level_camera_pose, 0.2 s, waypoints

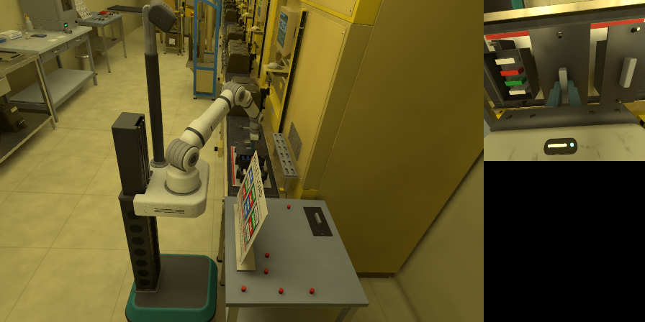R 165 947 1545, -1 100 -1, -6 1 100, 13. Base. Camera 1048, 6 56 83, 99 -10 0
R541737636499600499494501600013 B500500500

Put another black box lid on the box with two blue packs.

R541741636500600499494501600000
